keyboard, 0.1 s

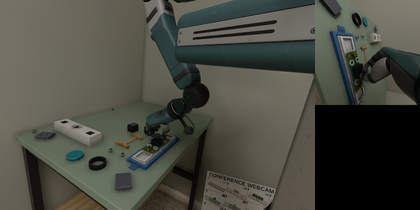R 20 273 559, 7 87 48, -99 -1 16, 11, tips 15 27 124, 16 64 125, 6 43 74. Base. Camera 1133, 2 26 96, 100 -8 0

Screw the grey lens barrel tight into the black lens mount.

> w1 k7 e9 j4 x11 middle 0 0 -1
